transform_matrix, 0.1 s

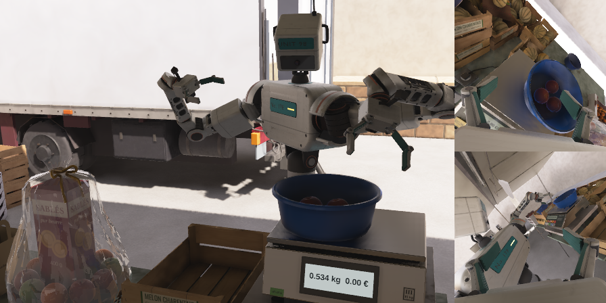R 394 -99 422, -40 91 -7, 84 34 -42, 144. L 294 782 317, 47 57 -67, 88 -35 32, 144. Camera 1155 1763 657, -39 -89 -24, -91 41 -3
right matrix: 0.357 0.844 -0.401 0.394 0.225 0.339 0.914 -0.099 0.907 -0.416 -0.069 0.422; gripper: 0.144
left matrix: 0.049 0.882 0.469 0.294 0.744 -0.345 0.572 0.782 0.667 0.321 -0.673 0.317; gripper: 0.144

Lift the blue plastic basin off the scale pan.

right matrix: 0.356 0.844 -0.400 0.394 0.225 0.338 0.914 -0.098 0.907 -0.416 -0.069 0.422
left matrix: 0.049 0.883 0.467 0.296 0.744 -0.344 0.573 0.782 0.667 0.319 -0.674 0.312
